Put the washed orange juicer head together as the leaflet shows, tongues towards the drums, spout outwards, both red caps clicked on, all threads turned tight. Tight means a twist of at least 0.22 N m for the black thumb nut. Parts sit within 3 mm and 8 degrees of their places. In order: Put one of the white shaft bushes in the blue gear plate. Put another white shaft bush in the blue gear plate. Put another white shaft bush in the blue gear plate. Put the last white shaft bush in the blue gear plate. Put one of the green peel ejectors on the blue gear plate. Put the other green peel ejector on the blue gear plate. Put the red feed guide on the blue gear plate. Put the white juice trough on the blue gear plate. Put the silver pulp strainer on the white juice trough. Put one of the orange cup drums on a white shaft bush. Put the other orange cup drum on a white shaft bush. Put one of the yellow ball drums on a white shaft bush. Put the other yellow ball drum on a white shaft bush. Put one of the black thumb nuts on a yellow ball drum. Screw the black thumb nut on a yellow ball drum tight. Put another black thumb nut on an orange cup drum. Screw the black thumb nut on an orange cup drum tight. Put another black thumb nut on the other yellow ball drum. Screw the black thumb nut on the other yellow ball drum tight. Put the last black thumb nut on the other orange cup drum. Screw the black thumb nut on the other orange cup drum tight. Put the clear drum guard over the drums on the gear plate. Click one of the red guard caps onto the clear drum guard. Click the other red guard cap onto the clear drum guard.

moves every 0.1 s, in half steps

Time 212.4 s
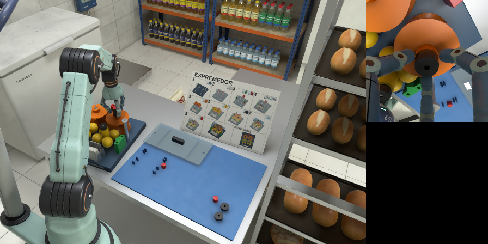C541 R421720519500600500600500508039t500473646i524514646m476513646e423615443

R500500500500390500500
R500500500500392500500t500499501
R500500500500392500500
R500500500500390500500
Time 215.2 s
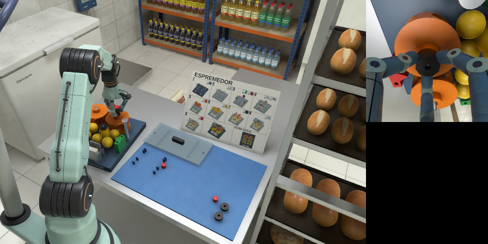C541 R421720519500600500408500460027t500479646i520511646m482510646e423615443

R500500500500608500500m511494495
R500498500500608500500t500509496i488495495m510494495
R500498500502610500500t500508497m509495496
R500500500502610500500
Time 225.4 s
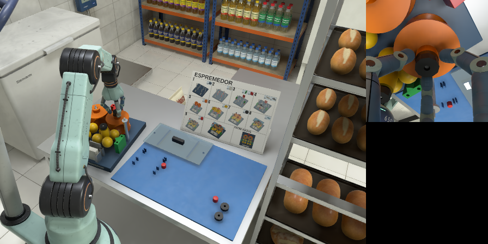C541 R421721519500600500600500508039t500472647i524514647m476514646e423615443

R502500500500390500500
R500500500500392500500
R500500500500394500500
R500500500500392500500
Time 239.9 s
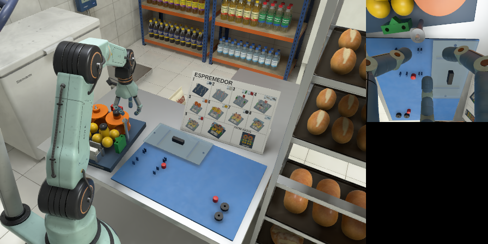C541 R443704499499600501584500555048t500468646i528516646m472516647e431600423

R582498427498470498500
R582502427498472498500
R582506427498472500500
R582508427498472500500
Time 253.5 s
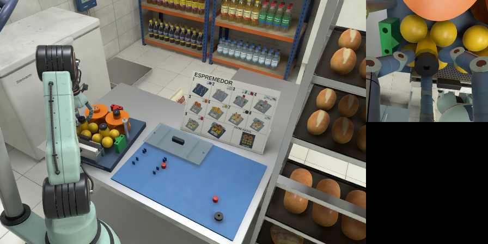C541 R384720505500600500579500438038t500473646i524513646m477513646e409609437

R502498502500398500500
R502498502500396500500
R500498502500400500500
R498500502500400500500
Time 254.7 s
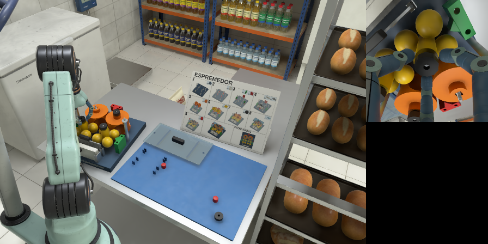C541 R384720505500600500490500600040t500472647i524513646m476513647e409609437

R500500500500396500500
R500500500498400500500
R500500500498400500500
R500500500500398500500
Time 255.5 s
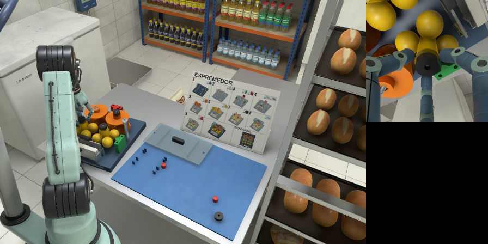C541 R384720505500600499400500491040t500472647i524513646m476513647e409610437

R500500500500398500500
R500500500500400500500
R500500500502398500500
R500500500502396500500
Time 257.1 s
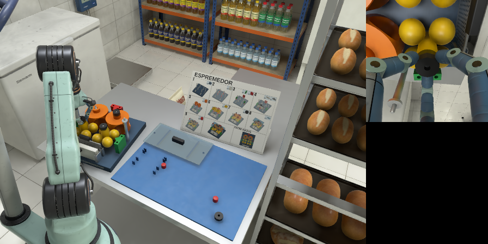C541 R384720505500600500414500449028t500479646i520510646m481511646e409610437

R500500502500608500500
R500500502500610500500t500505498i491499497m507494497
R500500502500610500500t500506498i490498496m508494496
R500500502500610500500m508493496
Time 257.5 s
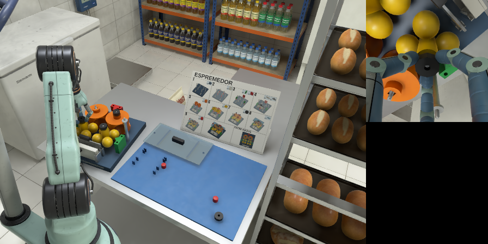C541 R384720505500600500404500529028t500478646i520510646m481511646e409610437

R500500502500610500500
R500500502502610500500
R500500502502610500500m508494496
R502500502500610500500
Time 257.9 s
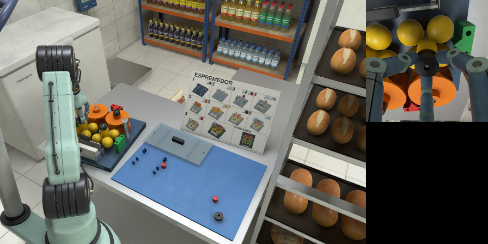C541 R384720505500600500457500590028t500478646i520510646m481510646e409609437

R502500502500608500500
R502500502500610500500i490500497
R502500500500608500500
R502500500502608500500
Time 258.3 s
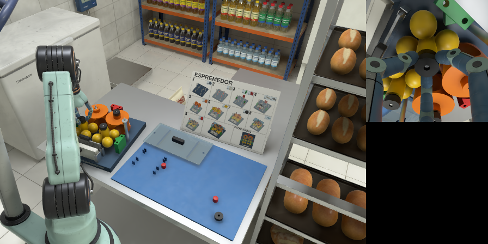C541 R384720505500600499538500593028t500478646i519510646m481510646e409610437

R502500500502610500500
R502500500500608500500
R502500500500608500500
R502500500500610500500
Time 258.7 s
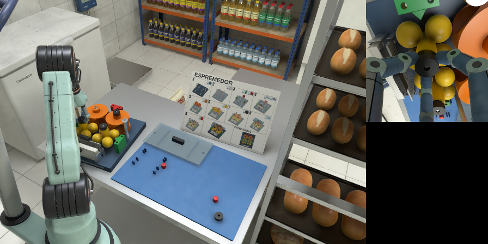C541 R384720505500600500594500535028t500478646i519511646m480510646e409610437

R502500500500610500500
R502500500500610500500i492499497m509496497
R500500500500610500500t500504498i494499498m507497497
R500500500500610500500t500501499i498500499m502499499
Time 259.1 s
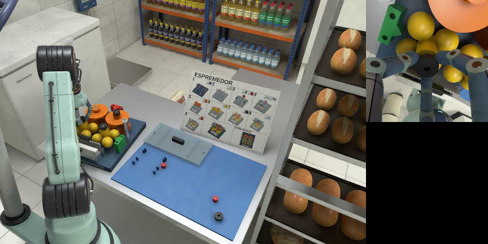C541 R384720506500600499589500454028t500478646i519511646m480511647e409610437

R500500500500602500500t500499500i501501500m499500500
R500500500500564500500t500497500i503502500m497501500
Rt500495500i503502500m496501500
Rt500496500
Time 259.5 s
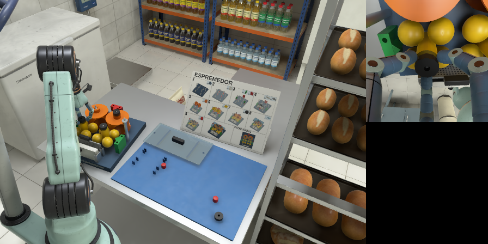C541 R384720506500600499556500417034t500475646i522512646m477512647e409610437

Rm498501500
Ri501501500
Rm500501500
R500500500500492500500t500499501i501501501m500501500
R500500500500454500500
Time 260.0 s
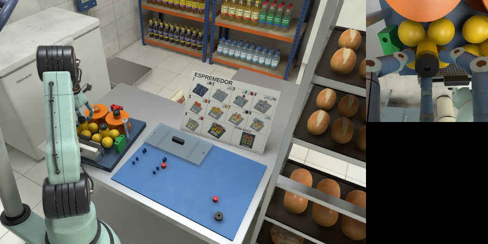C541 R384720506500600499559500419039t500473646i523513646m476513647e409610437

R500500500500414500500t500499500
R500500500502394500500
R500500500502392500500
R500500498500392500500
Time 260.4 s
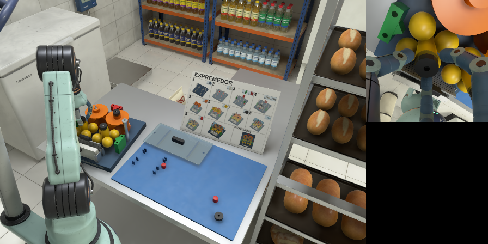C541 R384720506500600500598500479040t500472646i524514647m476514647e409610437

R500500498500392500500
R500500500500390500500
R500500500500390498500
R500500500500390498500
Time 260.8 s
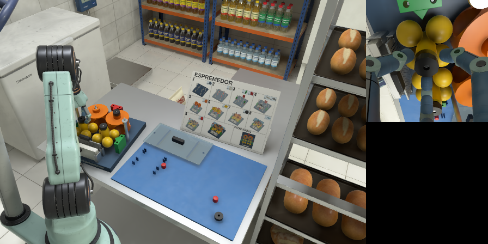C541 R384720505500600500581500559040t500472646i524514647m476514647e409609437

R500500500498392500500
R502500500498392500500
R502500500500390500500
R500500500500390500500
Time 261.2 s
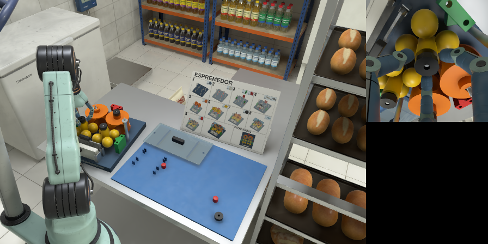C541 R385720505500600500511500599040t500472646i524514647m476514647e409610437

R498500500500392500500
R500500500500392500500
R500500500500392500500
R500500500500390500500
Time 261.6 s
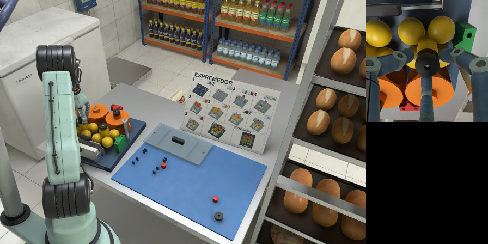C541 R384720505500600500434500576040t500472646i524514647m476514647e409609437

R500500500500390500500
R500500500500390498500
R500500500500392498500
R500500500500392500500
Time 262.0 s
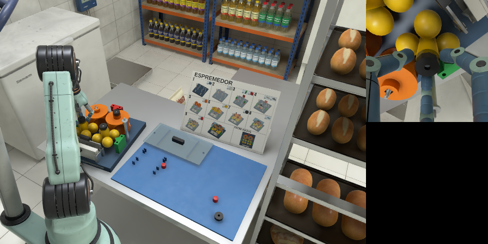C541 R384720505500600500400500502040t500472646i524514647m476514647e409609437

R500500500500390500500
R500500500500390500500
R500500500500392500500
R500500500500392498500
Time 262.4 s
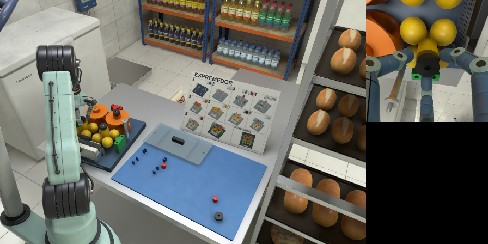C541 R384720505500600500431500427040t500472646i524514647m476514647e409610437

R500500500500392498500t500505500i495497500m505498500
R500500500500390500500
R500500500500400500500
R500500500500436500500t500502499i495497498m504498498
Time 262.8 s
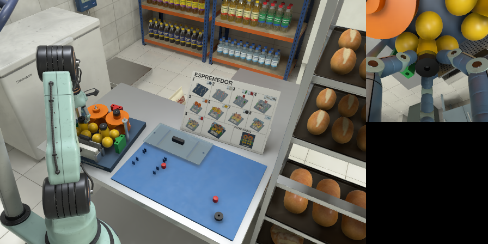C541 R384720505500600500505500400031t500476646i520512647m479512647e409610437

R500500500500486500500t500507497i490494495m510494495
R500500500500544500500t500509496i488493493m512493494
R500498500500588500500t500510496i486492493m514493493
R500498500500606500500t500512495i483491491m516490492
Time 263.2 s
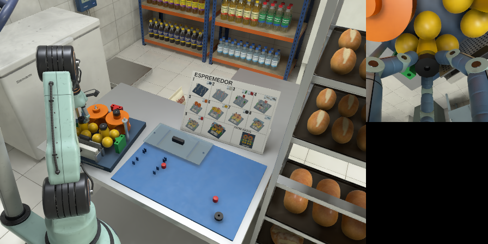C541 R384721505500600500480500402028t500478645i519510646m481511646e409610437

R500498500500608500500t500514494i480490489m519489490
R500498500500610500500m518489490
R500498500500610500500t500513494
R500498500500610500500i481491490m516489491
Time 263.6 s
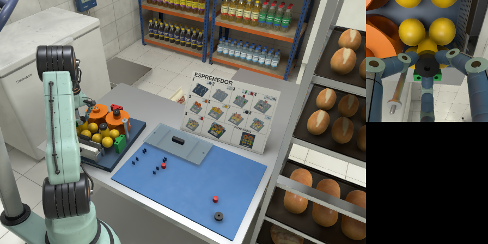C541 R384721505500600500414500449027t500478645i519510646m482511646e409610437

R500498502500608500500t500512495i481492491
R500498502500610500500
R500498502500608500500
R500498502502608500500i482492491m515490492
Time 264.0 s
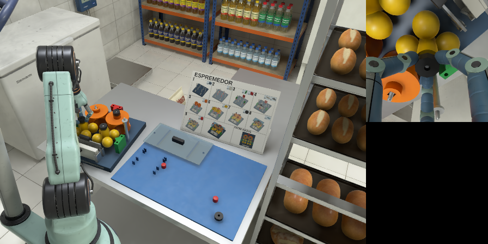C541 R384721505500600499404501529027t500478646i519510646m482511646e409610438

R500498502502608500500
R500498502500608500500t500511495i482493491m514490492
R500498502500608500500m514490493
R500498502502608500500i483494492
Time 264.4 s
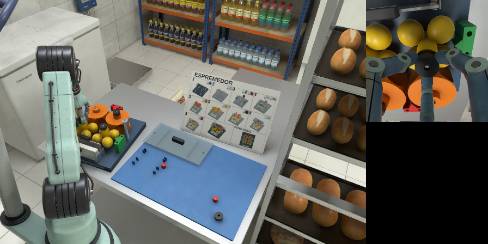C541 R384721505501600499456501590027t500478646i519509646m482510646e409610438

R502498500502610500500t500512495i483494492
R502498500500610502500
R502498502500610502500
R502498500500610500500
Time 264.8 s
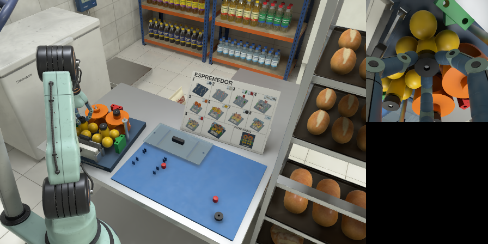C541 R384721505500600499538501593027t500478646i518510646m481510646e409610437

R500498500500610500500
R500498500500608500500
R502498500502608500500
R502500500502610500500t500511496i485494493m514492493
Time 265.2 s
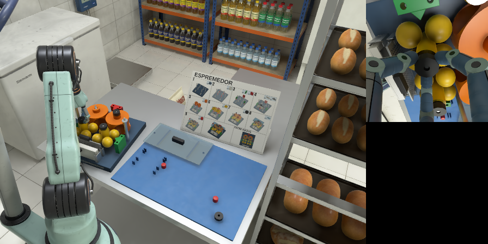C541 R384721505500600500594500534027t500478646i518510646m481510646e409610437

R500498500500608500500
R500498500500610500500t500511495
R500500500500608500500t500508497i489496495m510494495
R500500500500610500500t500502499i496498499m504497499
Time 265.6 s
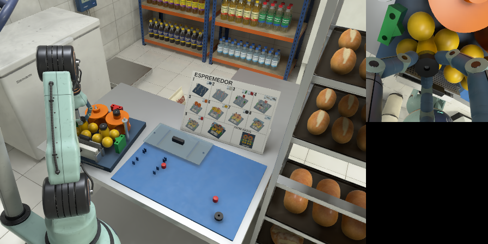C541 R384721505500600500589500454027t500478646i518510646m481511646e409610437

R500498500500602500500t500498500i501500500m499500500
R500500500500564500500t500496500i503501500m497501500
R500500500t500496500i503502499
Rt500498500
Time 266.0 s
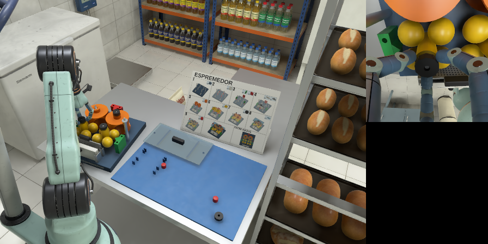C541 R384721505500600500556500417034t500474646i521511646m478512646e409610437

R500500500i502502500m498501500
Rt500499500
Ri502502501m498502500
R500500500500494500500t500499501
R500500500500454500500
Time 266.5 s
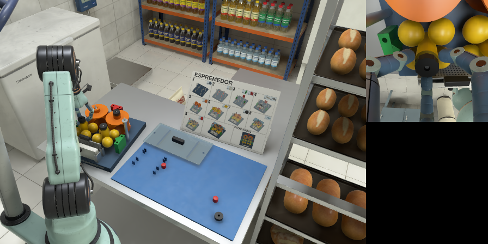C541 R384721505500600500558500419039t500472646i524513646m476514646e409610437

R500500500500412500500
R500500500500396500500
R500500500500390500500
R500500500500390500500
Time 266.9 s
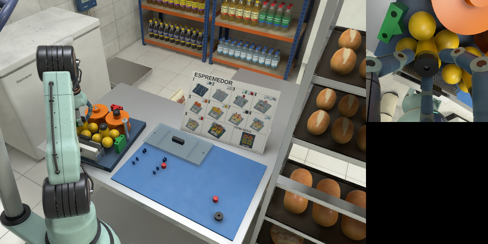C541 R384721505500600500598500479040t500472647i524514647m476514646e409610437

R500500500500390500500
R500500500500392500500
R500500500500390500500
R500500500500394500500
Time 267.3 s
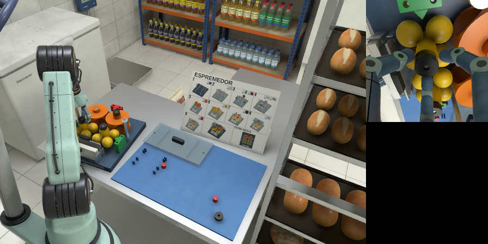C541 R384721505500600500581500558040t500472647i524514647m476514646e409610437

R500500500500392500500
R500500500500390500500
R500500500500390500500
R500500500500390500500
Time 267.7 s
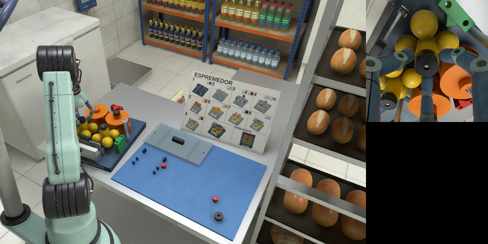C541 R384721505500600500512500599040t500472647i524514647m476514646e409610437

R500500500500390498500
R500500500500392498500
R500500500500392500500
R500500500500392500500
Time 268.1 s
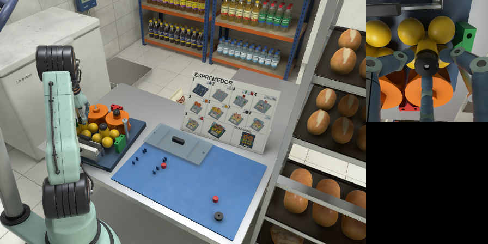C541 R384721505500600500435500576040t500472647i524514647m476514646e409610437

R500500500500390500500
R500500500500392500500
R500500500500392500500
R500500500500392498500
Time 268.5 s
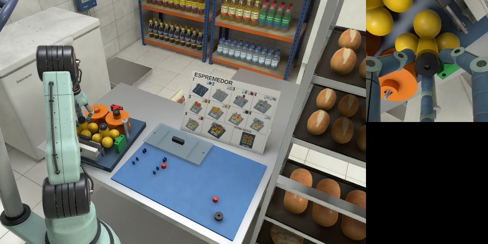C541 R384721505500600500400500503040t500472647i524514647m476514646e409610437

R500500500500390498500
R500500500500392500500
R500500500500392500500
R500500500500390500500
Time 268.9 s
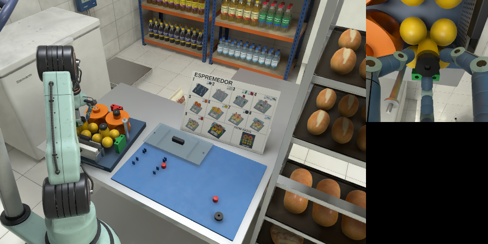C541 R384721505500600500431500427040t500472647i524514647m476514646e409610437

R500500500500392500500t500506500i496498500m504498500
R500500500500392500500
R500500500500398500500i496498500m504498500
R500500500500438500500t500503499i497498499m503498499
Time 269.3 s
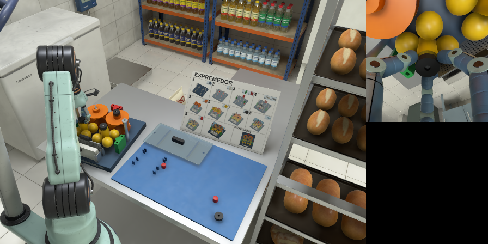C541 R384721505500600500505500400032t500477647i521512647m479512646e409610437

R500500500500486500500t500507497i492495497m508495497
R500500500500542500500t500508497i491494496m510495496
R500500500500588500500t500505498i494496497m507497497
R500500500500608500500i493497497
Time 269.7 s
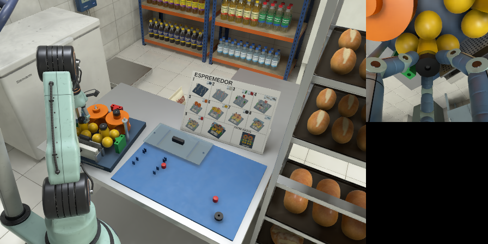C541 R384721505500600500481500402028t500479646i520510646m481511646e409610438

R500500500500610500500t500505498
R500500500500610500500t500506497i491497496m506496497
R500500500500610500500m507496497
R500500500500608500500i490496496m507495497
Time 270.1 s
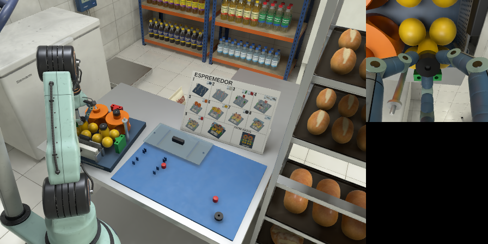C541 R384721505500600500414500448028t500479646i520511646m481511646e409610437

R500498500500610500500t500509497i488495495m510494496
R500498500500608500500t500510496i485493493m512493494
R500500500500610500500t500511496m512493494
R498500500500610500500t500510496i486494494
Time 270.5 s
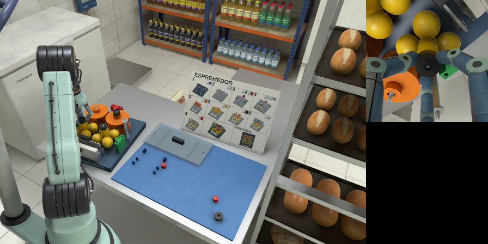C541 R385721505500600500404500529027t500479646i520510646m482511646e409610437

R498498500500608500500t500509496i487495494m510494495
R500500502500610500500i488495495m509495496
R500500502500608500500t500508497i488496495
R500498502500608500500
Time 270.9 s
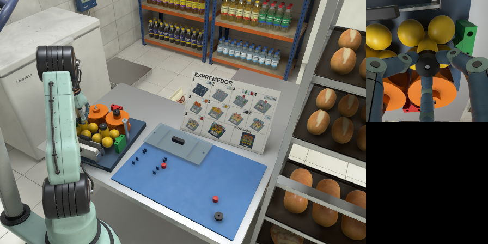C541 R384721505501600500456501590027t500479646i519510646m481511646e409610438

R500500502502612500500
R500500502502612500500i489496495m509496496
R500500502502610502500
R500500502500608502500t500508497i490496496m508496496
